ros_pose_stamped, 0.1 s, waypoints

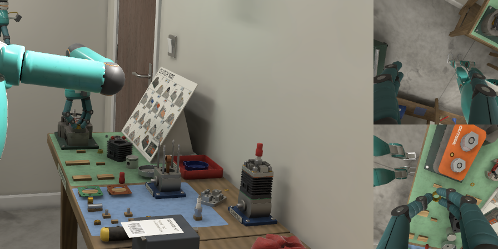R 385 -67 101, 2 0 -100, 100 6 2, 8, tips 0 -14 146, 12 10 146, -12 12 147. L 308 407 303, 0 0 -100, 0 -100 0, 126, tips 0 75 145, 12 -74 147, -12 -74 147. Base. Camera -516 -1712 544, 63 75 -22, 77 -63 6
right_pose: {position: {x: 0.3849, y: -0.0669, z: 0.1012}, orientation: {x: 0.684, y: 0.730, z: 0.007, w: 0.008}}
right_gripper: {position: 0.0076}
right_thumb: {thumb_x: 0.0000, thumb_y: -0.0139, thumb_z: 0.1456}
right_index: {index_x: 0.0115, index_y: 0.0096, index_z: 0.1464}
right_middle: {middle_x: -0.0115, middle_y: 0.0121, middle_z: 0.1473}
left_pose: {position: {x: 0.3084, y: 0.4067, z: 0.3031}, orientation: {x: -1.000, y: 0.000, z: 0.000, w: 0.001}}
left_gripper: {position: 0.1261}
left_thumb: {thumb_x: 0.0000, thumb_y: 0.0751, thumb_z: 0.1454}
left_index: {index_x: 0.0115, index_y: -0.0741, index_z: 0.1465}
left_middle: {middle_x: -0.0115, middle_y: -0.0741, middle_z: 0.1465}
base: {forward: 0.0000, left: 0.0000, turn_left: 0.000}

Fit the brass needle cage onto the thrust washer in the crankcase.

right_pose: {position: {x: 0.4200, y: 0.0078, z: 0.1312}, orientation: {x: 0.590, y: 0.807, z: 0.008, w: 0.007}}
right_gripper: {position: 0.0000}
right_thumb: {thumb_x: 0.0000, thumb_y: -0.0004, thumb_z: 0.1400}
right_index: {index_x: 0.0115, index_y: 0.0019, index_z: 0.1431}
right_middle: {middle_x: -0.0115, middle_y: -0.0007, middle_z: 0.1423}
left_pose: {position: {x: 0.3084, y: 0.4069, z: 0.3031}, orientation: {x: -1.000, y: 0.000, z: 0.000, w: 0.000}}
base: {forward: -0.0002, left: 0.0001, turn_left: 0.000}
